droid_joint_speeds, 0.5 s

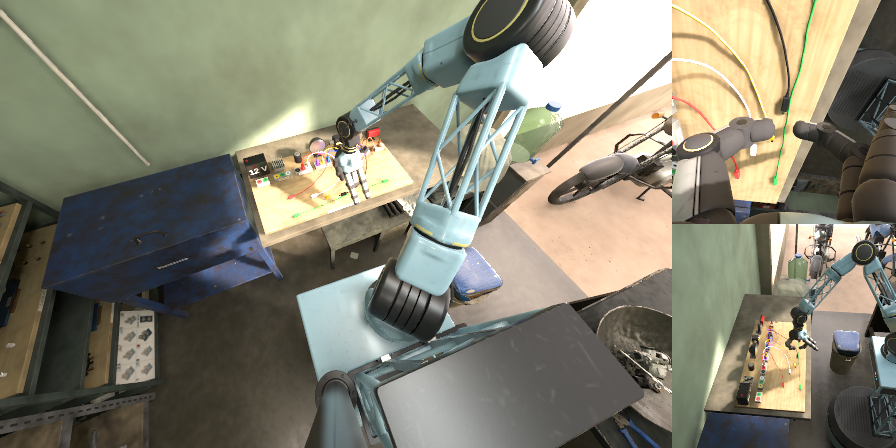R joints 46 43 47 117 138 -41 14, 619 -78 99, -2 6 -100, -97 -23 1, 20, tips 0 -22 158, 30 123 158, 0 21 160, -30 125 157. Torso joints 556. Camera 4 180 852, 49 -17 -86, -33 -94 0

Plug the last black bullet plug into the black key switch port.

[0.02, 0.01, -0.01, 0.02, -0.02, 0.03, 0.00, 0.87, 0.000, 0.000, 0.000, 0.000, 0.000, 0.000, 0.000, 0.000, 0.000, 0.000, 0.000, 0.000, 0.000]
